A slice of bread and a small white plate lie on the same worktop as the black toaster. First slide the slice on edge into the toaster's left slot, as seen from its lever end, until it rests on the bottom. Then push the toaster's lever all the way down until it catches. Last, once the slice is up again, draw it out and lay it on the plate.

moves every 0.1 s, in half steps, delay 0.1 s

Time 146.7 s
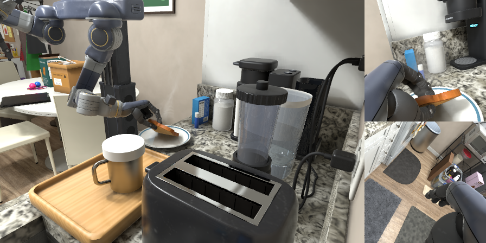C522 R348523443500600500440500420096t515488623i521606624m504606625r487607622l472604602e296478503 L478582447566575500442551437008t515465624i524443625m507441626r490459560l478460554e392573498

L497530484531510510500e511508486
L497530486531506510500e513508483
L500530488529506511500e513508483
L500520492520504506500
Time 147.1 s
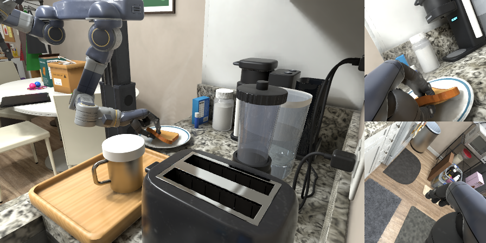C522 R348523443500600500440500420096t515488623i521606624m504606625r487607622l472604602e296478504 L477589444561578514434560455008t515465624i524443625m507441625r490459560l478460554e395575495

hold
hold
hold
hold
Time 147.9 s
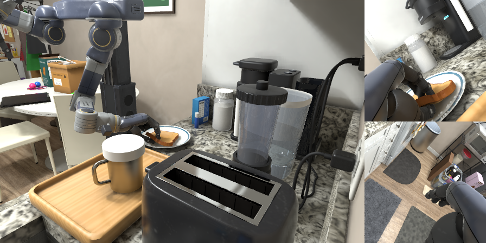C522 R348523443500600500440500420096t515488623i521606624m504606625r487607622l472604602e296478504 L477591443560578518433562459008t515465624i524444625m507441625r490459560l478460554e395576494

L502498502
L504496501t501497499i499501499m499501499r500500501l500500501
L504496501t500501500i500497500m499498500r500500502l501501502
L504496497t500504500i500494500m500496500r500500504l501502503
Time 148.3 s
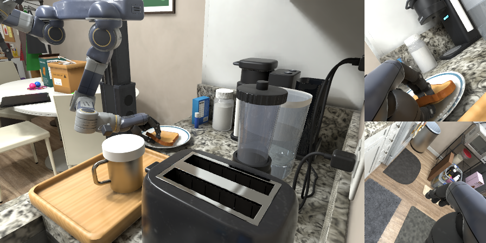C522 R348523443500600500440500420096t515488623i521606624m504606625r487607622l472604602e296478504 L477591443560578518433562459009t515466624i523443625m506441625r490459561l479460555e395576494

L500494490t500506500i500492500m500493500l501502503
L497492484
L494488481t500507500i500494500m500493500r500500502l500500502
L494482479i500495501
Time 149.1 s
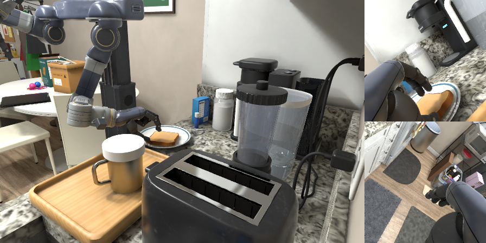C522 R348523443500600500440500420096t515488623i521606624m504606625r487607622l472604602e296478503 L476580435559579518432560459038t515481624i524428626m506428625r490460566l479461559e394575484

L509412486490500512500t500503500i500495500m500495500
L513402481489502514500i500496500m500496500
L515396481489502516500t500504500i500495500m500495500
L515402483489500516500
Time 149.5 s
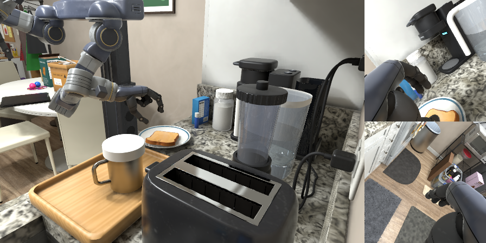C522 R348523443500600500440500420096t515488623i521606624m504606625r487607622l472604602e296478503 L477562431550585513426550456045t515483624i524423626m506423625r490460566l479461560e388568471

L511440492492500510500
L504480499
hold
hold
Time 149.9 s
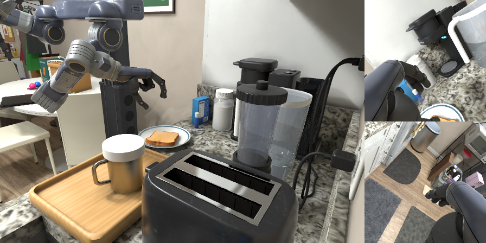C522 R348523443500600500440500420096t515488623i521606624m504606625r487607622l472604602e296478503 L479552429544589509423543454050t515485624i524421626m506421625r490460566l479461560e384558456

hold
hold
hold
hold
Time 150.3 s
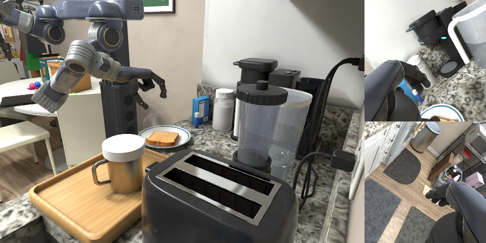C522 R348523443500600500440500420096t515488623i521606624m504606625r487607622l472604602e296478503 L479552429545589509423544454050t515485624i524421626m506421625r490460566l479461560e384558456

L501498504
hold
hold
hold
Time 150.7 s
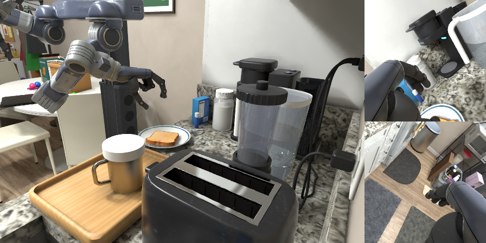C522 R348523443500600500440500420096t515488623i521606624m504606625r487607622l472604602e296478503 L479552429545589509423544454050t515485624i524421626m506421625r490460566l479461560e384558456

done
